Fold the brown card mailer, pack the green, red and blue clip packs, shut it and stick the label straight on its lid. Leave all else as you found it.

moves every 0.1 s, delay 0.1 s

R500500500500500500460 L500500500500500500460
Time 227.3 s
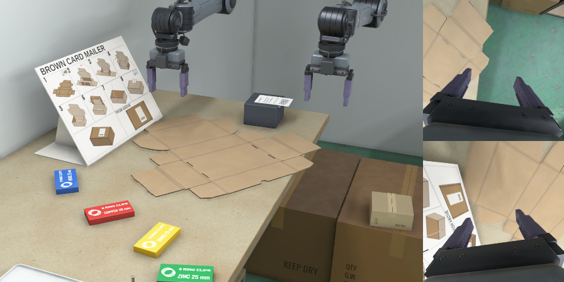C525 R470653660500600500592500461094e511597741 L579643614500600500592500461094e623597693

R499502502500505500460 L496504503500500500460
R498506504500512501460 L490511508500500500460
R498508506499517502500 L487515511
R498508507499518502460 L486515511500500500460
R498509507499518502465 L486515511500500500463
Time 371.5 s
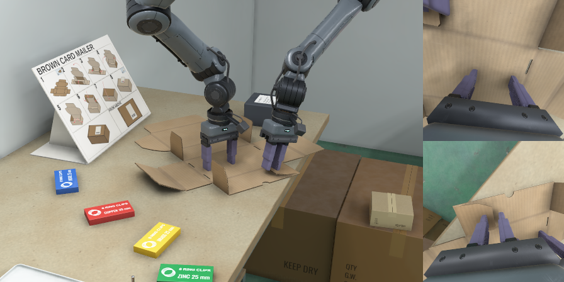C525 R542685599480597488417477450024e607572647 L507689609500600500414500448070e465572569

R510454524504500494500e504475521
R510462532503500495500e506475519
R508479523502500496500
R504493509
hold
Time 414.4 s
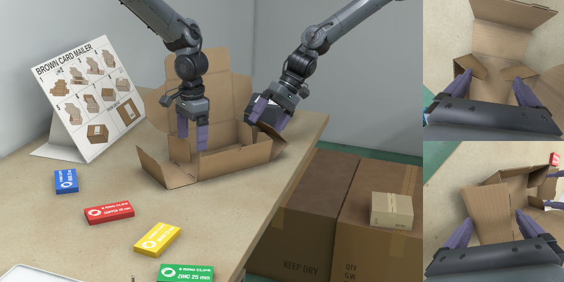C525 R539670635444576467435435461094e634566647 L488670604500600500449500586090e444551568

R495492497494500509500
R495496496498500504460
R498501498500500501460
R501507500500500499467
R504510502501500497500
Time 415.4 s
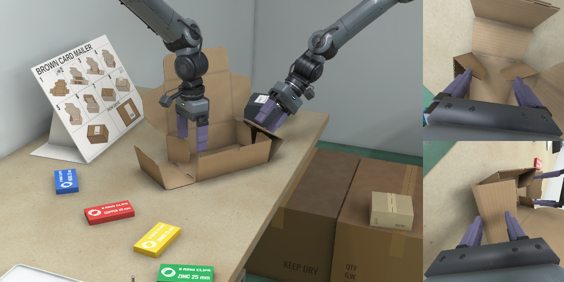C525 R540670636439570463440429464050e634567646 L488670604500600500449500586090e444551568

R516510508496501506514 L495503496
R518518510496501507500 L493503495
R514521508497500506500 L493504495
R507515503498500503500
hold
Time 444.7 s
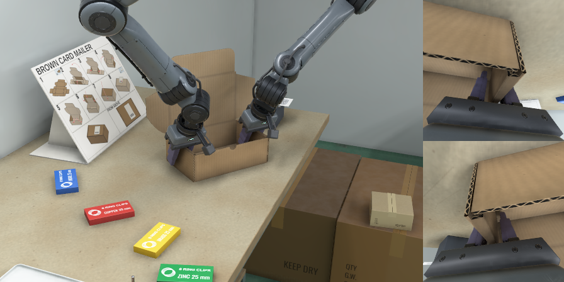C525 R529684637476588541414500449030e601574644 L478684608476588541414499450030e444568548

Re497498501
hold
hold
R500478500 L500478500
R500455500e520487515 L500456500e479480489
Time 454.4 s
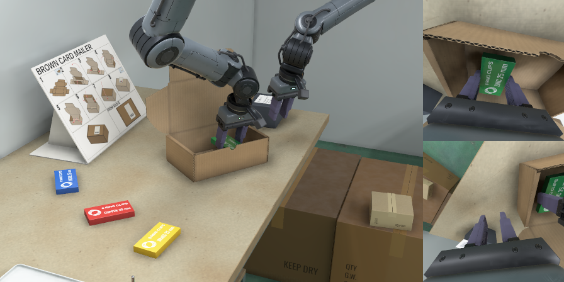C525 R551665642484595526413499450030e628563651 L514684625484595527413499450054e472586553

L499514501500500500514
L499507500
hold
L500500500
hold
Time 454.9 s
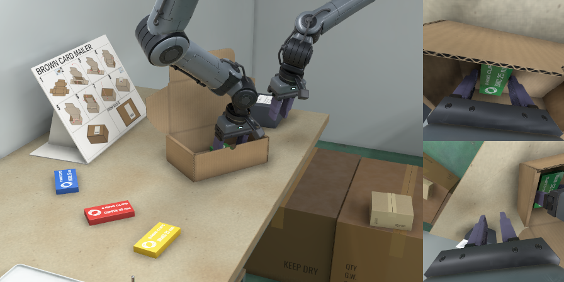C525 R551665642484595526413499450030e628563651 L513687625484595527413499450068e473586555

hold
hold
hold
L501500499
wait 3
L502477497
L503454494500500500508
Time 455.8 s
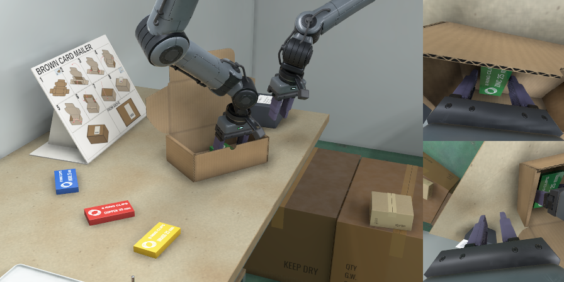C525 R551665642484595526413499450030e628563651 L514687625484595527413499450068e473586555

L495448491e482499479
L486452487e483500475
L473466480e479499469
L461481474e472494466
L454492471e467487466
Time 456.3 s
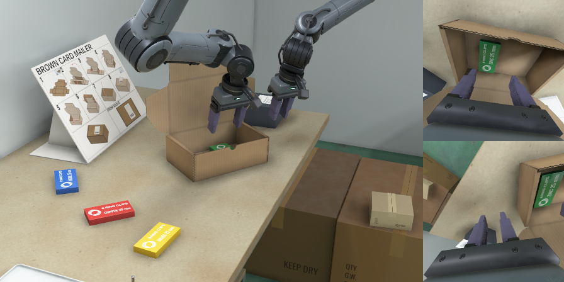C525 R551665642484595526413499450030e628563651 L506663617484595527413500450076e459584538

L453497471e466481467
L454499470500499500500e468478467
L455500469500496500500e472478467
L458502467500491500500e479480467
L463504466500486500500e485483468
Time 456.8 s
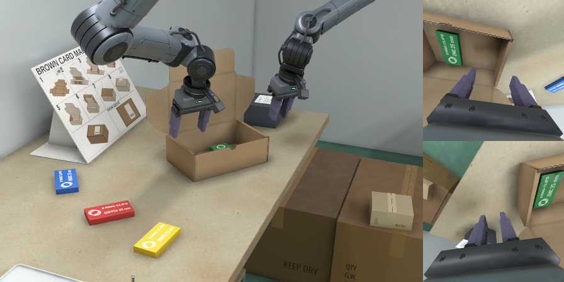C525 R551665642484595526413499450030e628563651 L480661600483595526416499446076e443573520

L470505468500483500500
L477505472500482500500
L483505475500482500500
L485505476500482500500
L486505477500482500500
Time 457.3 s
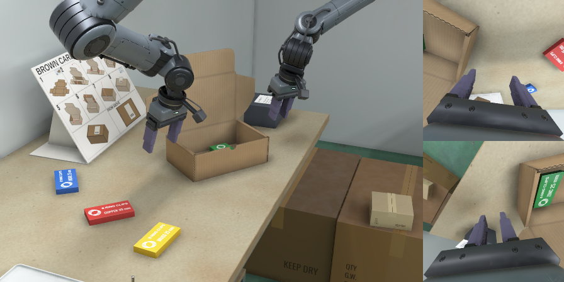C525 R551665642484595526413499450030e628563651 L466664584475595519438500422076e440569507

L487505477500482500500
L487505477500481500500e502498489
L487505477500481500500
L487505477500482500500
L487505477499482500500
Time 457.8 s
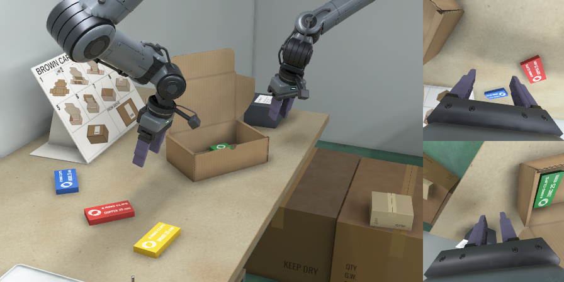C525 R551665642484595526413499450030e628563651 L458666572470595510469500405076e441568499

L487505477499482500500
L488505478500482500500e510504483
L488505477500482501500e516507478
L488506476500482500500e519508478
L488505477500482500500e520507479
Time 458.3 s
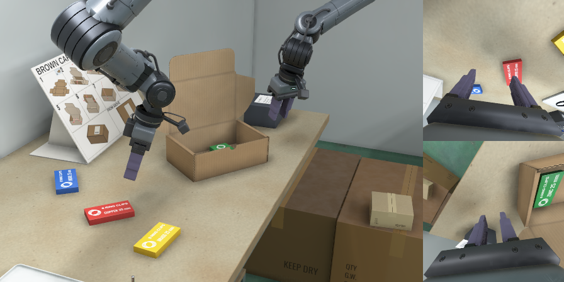C525 R551665642484595526413499450030e628563651 L452669560469595500501500400076e446570492

L488505478500482501500e523508480
L488505477500482500500e525509481
L489505478500483500500e525510484
L493502486500489501500e516506490
hold
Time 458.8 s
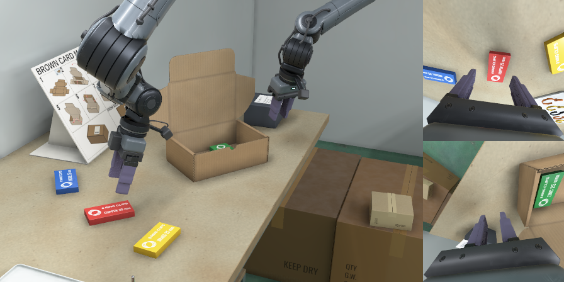C525 R551665642484595526413499450030e628563651 L444672547471595488537500407076e460575480

L499500501
hold
L500502499
L497513497e503502500
L494524495e507505501
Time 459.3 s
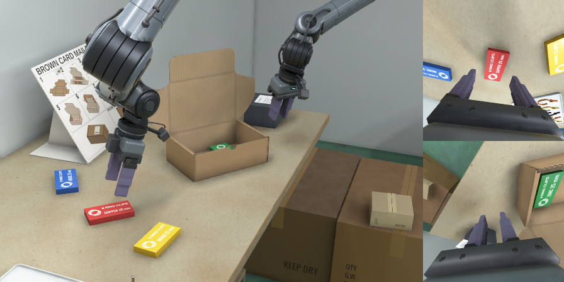C525 R551665642484595526413499450030e628563651 L444673546471595488538500407076e460575480

L494529494e506505504
L493528495500500500500e501504507
L493521497e497503508
L495513499
L498506499
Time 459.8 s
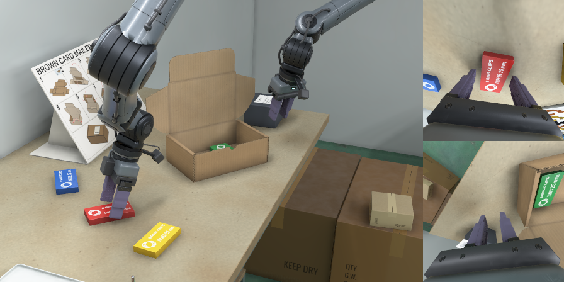C525 R551665642484595526413499450030e628563651 L440687544471595487538499408076e461578483

hold
hold
L500500500500500500460
L500500500500500500460
L500500500500500500460
hold
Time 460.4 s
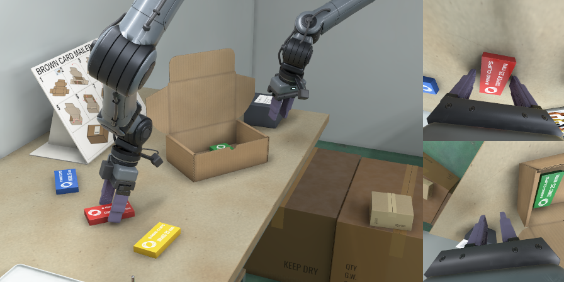C525 R551665642484595526413499450030e628563651 L440688544471595488538500408067e461578483

L500500500500500500460
L500500500500500500460
L500500500500500500490
L500500500500500500490
L500500500500500500490
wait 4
L501478502500501500500
L504458505500503500500
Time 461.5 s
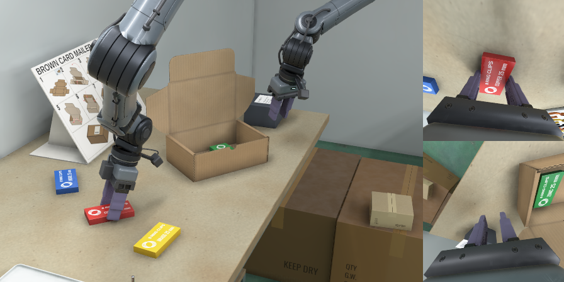C525 R551665642484595526413499450030e628563651 L440687544471595488538499407054e461578483

L506461511500509500500e508497487
L511475519500515500500e503500497
L514485524500517500500e493499505
L513489525500518500500e488498509
L513492523500518500500e489498510
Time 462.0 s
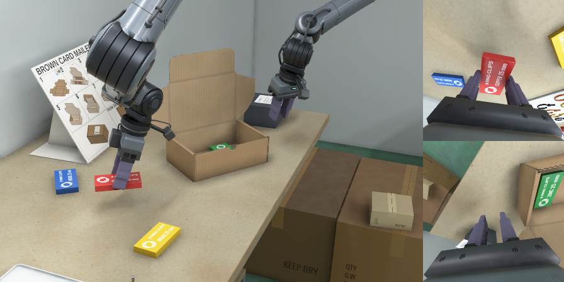C525 R551665642484595526413499450030e628563651 L446670554469595496512500401054e460575480

L514494523500518500500e489498511
L514495523500517500500e489499512
L514495524500517499500e490500513
L513495523500518499500
L513495523500518500500
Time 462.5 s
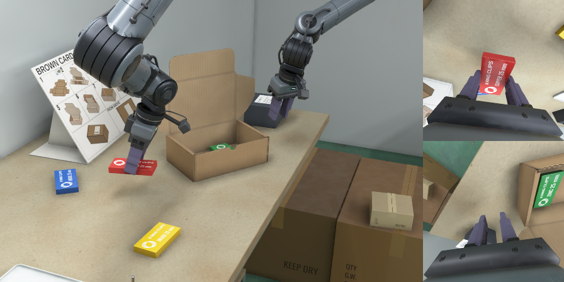C525 R551665642484595526413499450030e628563651 L454667567469595507477499403054e454575487

L514496523500517500500
L515496524500517500500
L515495524501518500500
L514495523501518499500
L514495523500517500500
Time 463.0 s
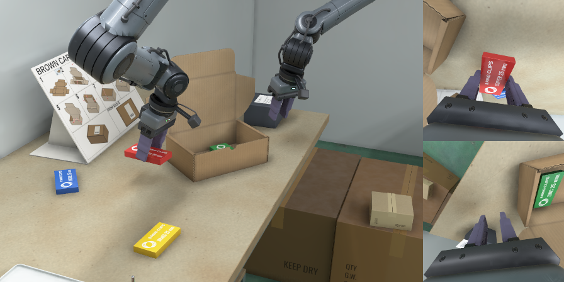C525 R551665642484595526413499450030e628563651 L462665580474595517446500416054e451576494

L515495524500517500500
L517495524500518500500
L519495525500518500500e498505520
L524496529500517500500e501509525
L529496532500516499500e507513528
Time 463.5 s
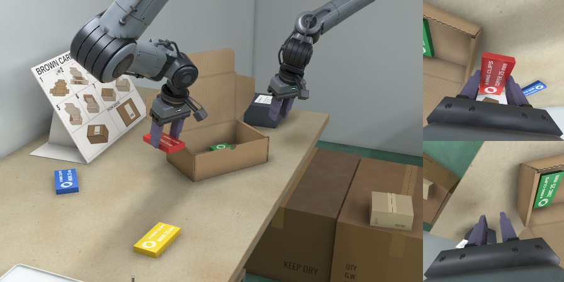C525 R551665642484595526413499450030e628563651 L471662592479595524423499436054e450578502

L536498532500512499500e514516529
L541500531500508500500e519517531
L544501530e522517532
L540501526e522515530
L525501515
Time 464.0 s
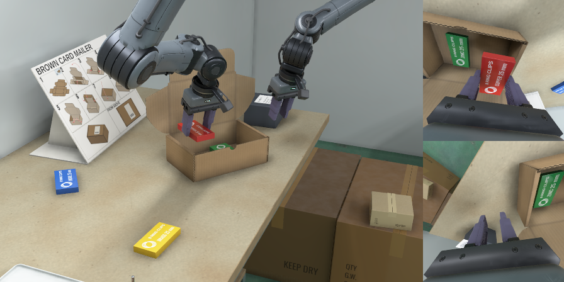C525 R551665642484595526413499450030e628563651 L495662610484595527413500450054e461588522

L508500504
hold
hold
hold
hold
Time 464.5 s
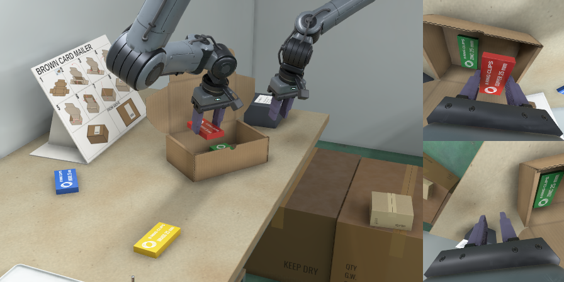C525 R551665642484595526413499450030e628563651 L497662611484595527413500450054e462589523

L499515503
L497529505
L497533505
L498533504
L499533503
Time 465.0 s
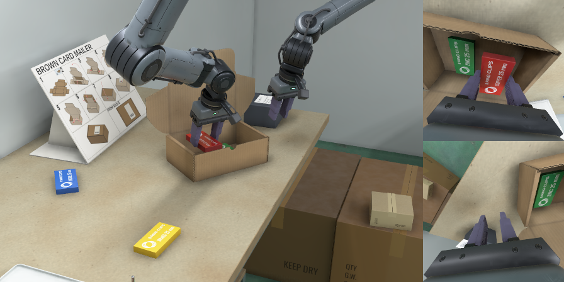C525 R551665642484595526413499450030e628563651 L496676613484595527414500450054e462588529

L499531503
L499523502
L499514501500500500514e502499508
L499507500
hold
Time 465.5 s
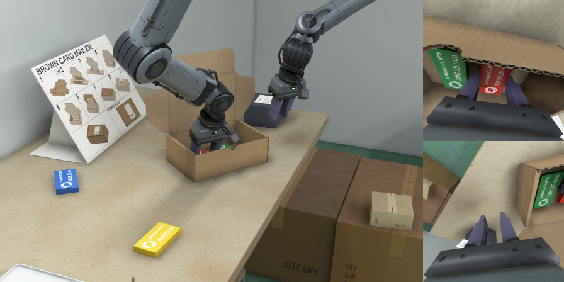C525 R551665642484595526413499450030e628563651 L496687614484595527414500450058e464588534

hold
hold
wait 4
R500499500
hold
hold
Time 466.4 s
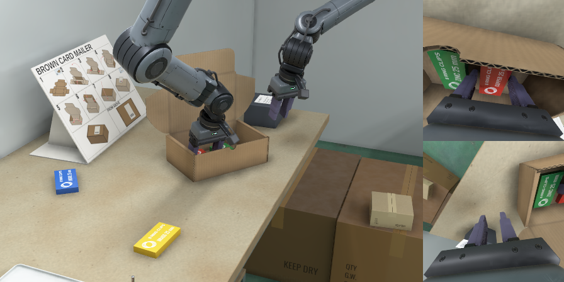C525 R551665642484595526413499450030e628563651 L496687614484595527414500450068e464588534

hold
L502477498
L502454495500500500508
L496449490
L490453486
L476466480e487493470
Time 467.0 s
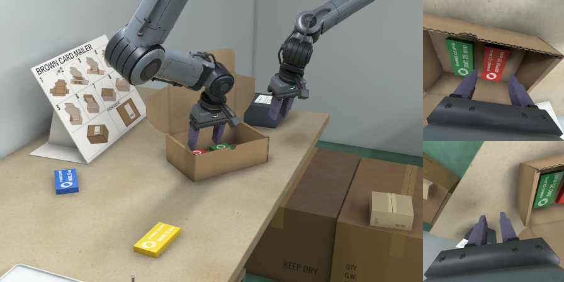C525 R551665642484595526413499450030e628563651 L495669611484595527413500450068e460587523

L463480474
L455492472500501501500
L455499472500502500500
L453503475500503500500
L452505476499504500500e477473479
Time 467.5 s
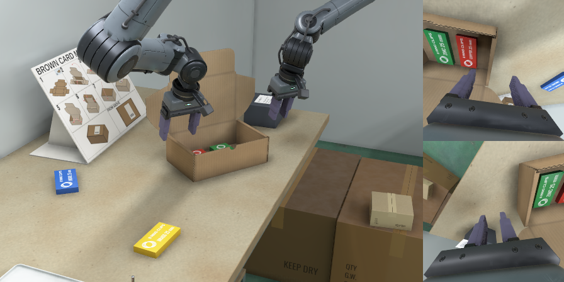C525 R551665642484595526413499450030e628563651 L476661599484595528413500451076e450579509

L452507478500504500500e479473483
L451508481500505500500
L451508482500506500500
L450508485500506500500
L449508487500506500500
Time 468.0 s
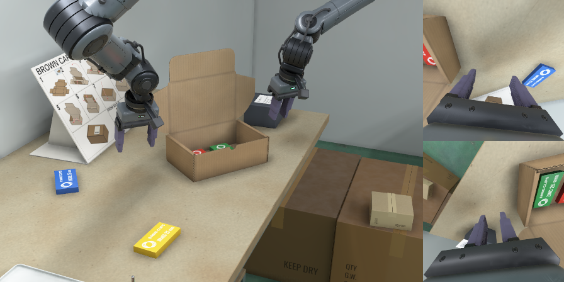C525 R551665642484595526413499450030e628563651 L446666587487595529408500461076e438564499

L450508489500506500500
L449508491500506500500
L448508492500506500500
L448508492500506500500
L453507492500505500500
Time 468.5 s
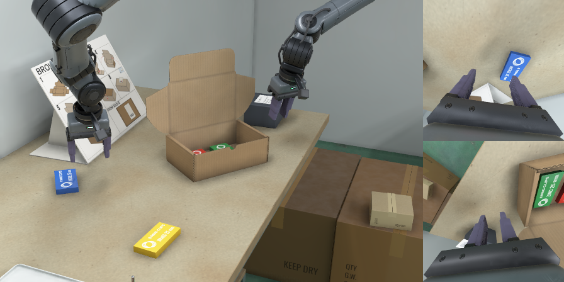C525 R551665642484595526413499450030e628563651 L420670583491595530404500471076e436561500

L472504495
L492501499
L500501500
hold
L500502500
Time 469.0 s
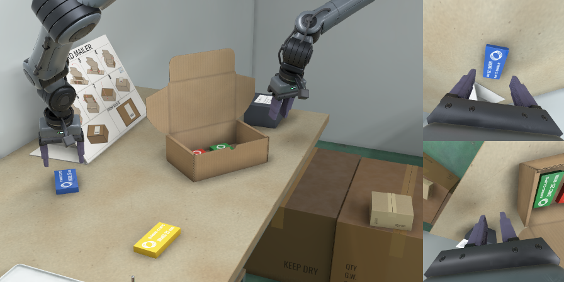C525 R551665642484595526413499450030e628563651 L407672581492595530403500475076e435561504

L501513501
L502525502
L501530504
L499528506500499501500
L499521506
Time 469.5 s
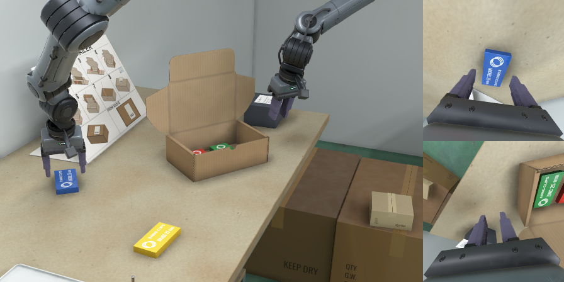C525 R551665642484595526413499450030e628563651 L407683582492595530403500475076e439568511

L500513504
L499506501500500500500
hold
hold
L500500500500500500460
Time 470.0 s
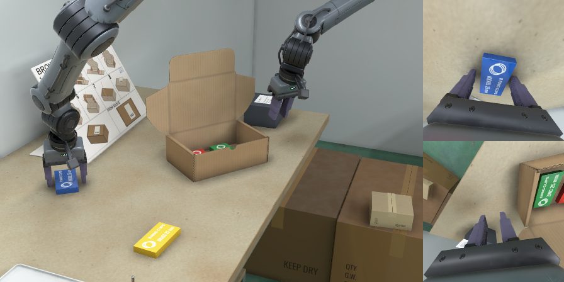C525 R551665642484595526413499450030e628563651 L407688583492595530403500474076e441571514

L500500500500500500460
L500500500500500500460
hold
L500500500500500500460
L500500500500500500460
L500500500500500500490
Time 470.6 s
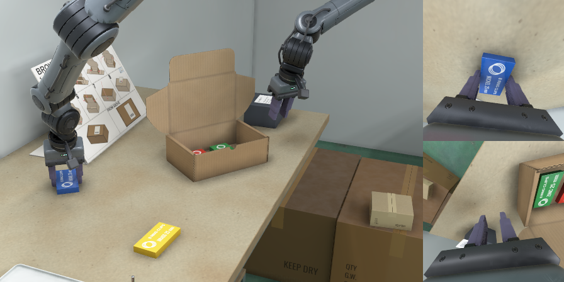C525 R551665642484595526413499450030e628563651 L407688583492595530403500474054e441571515

L500500500500500500490
L500500500500500500490
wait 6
L499500501
hold
hold
hold
L502477500e489485484
L507456500500499500500e483474471
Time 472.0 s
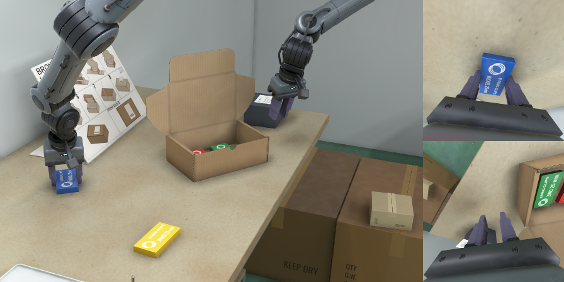C525 R551665642484595526413499450030e628563651 L407684584492595530403500474054e439568512

L521458500500497500500e488477470
L540471503500496499500
L552482505500495499500
L553488505500495500500
L553491506500494500500
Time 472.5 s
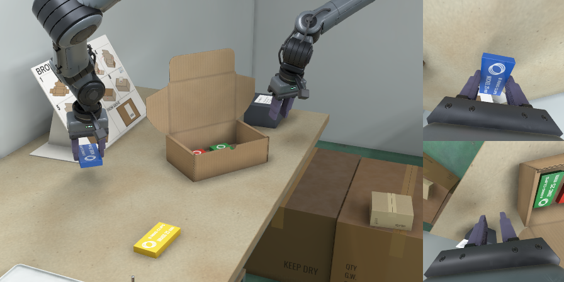C525 R551665642484595526413499450030e628563651 L428669585489595529406499467054e436562500

L553492508500494500500
L553492511500495500500
L551491513500495499500
L550492516500494499500e511518512
L549492520500494500500
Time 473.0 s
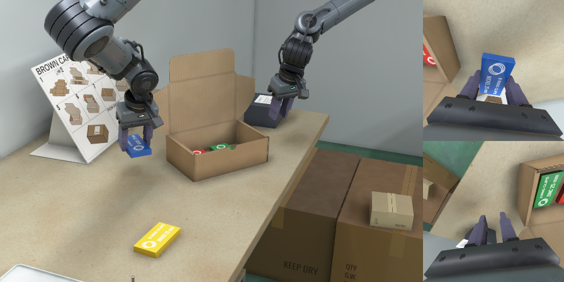C525 R551665642484595526413499450030e628563651 L454664590487595528410500457054e441567500

L549493522500495500500
L549495523500496500500
L548497525
L547499527500499500500e525523529
L546500527500499500500e525520531
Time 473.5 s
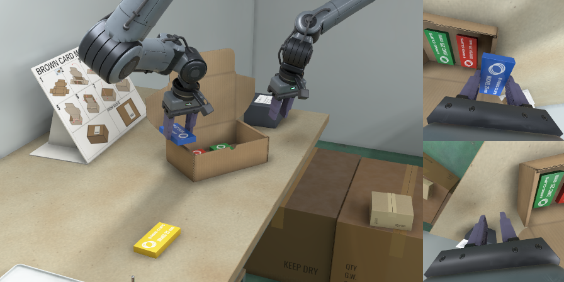C525 R551665642484595526413499450030e628563651 L484661603484595527413500450054e455584514

L546501528e525518532
L546502529e526515534
L543501527e525511533
L526500516
L508500504
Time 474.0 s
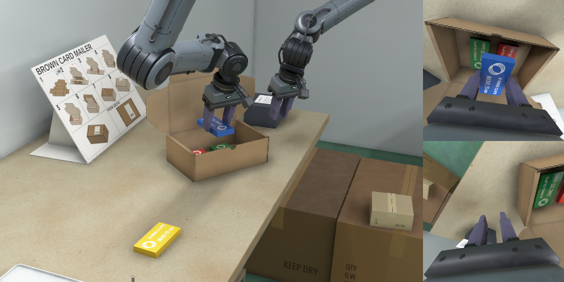C525 R551665642484595526413499450030e628563651 L506662617484595527413500450054e467590529

hold
hold
L497518504
L495536506
L495541506
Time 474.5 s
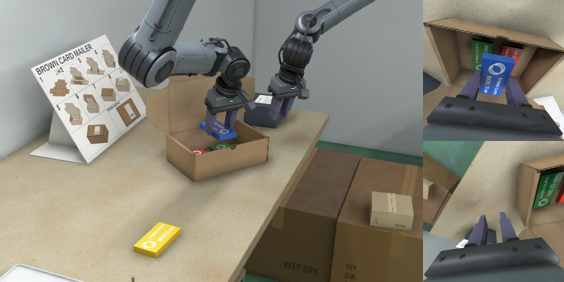C525 R551665642484595526413499450030e628563651 L505670618484595527413499450054e467589534

L497539505
L498529503
L499516502500500500514
L499507500
hold
